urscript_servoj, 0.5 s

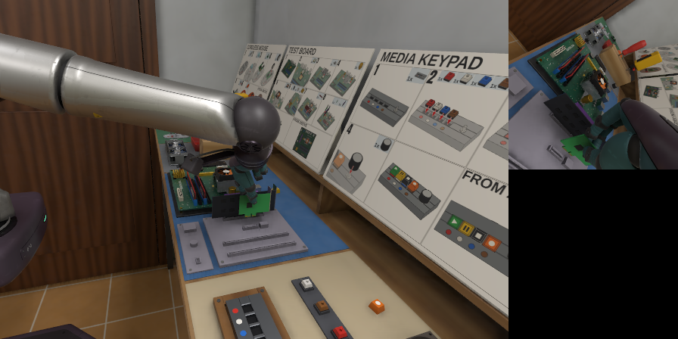R joints 53 47 44 64 16 77 -121, 605 -158 80, 34 8 -94, -1 100 8, 0, tips 15 41 124, 24 52 125, 7 53 125, -10 41 57, -22 41 51. Torso joints 506. Base. Camera 404 -673 372, 34 86 -38, 94 -34 6
servoj([0.9242, 0.8204, 0.7619, 1.1190, 0.2711, 1.3463, -2.1047])
rq_move(255)
set_thumb([0.015, 0.041, 0.124])
set_index([0.024, 0.052, 0.125])
set_middle([0.007, 0.053, 0.125])
set_ring([-0.010, 0.041, 0.057])
set_little([-0.022, 0.041, 0.051])
set_torso([0.506])
set_base([0.000, 0.000, 0.0000])

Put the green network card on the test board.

servoj([0.8822, 0.7201, 0.8040, 1.1400, 0.3209, 1.3426, -1.9992])
set_thumb([0.018, 0.060, 0.116])
set_index([0.021, 0.042, 0.121])
set_middle([0.005, 0.044, 0.120])
set_ring([-0.011, 0.043, 0.056])
set_little([-0.021, 0.041, 0.052])
set_base([0.000, 0.000, 0.0003])
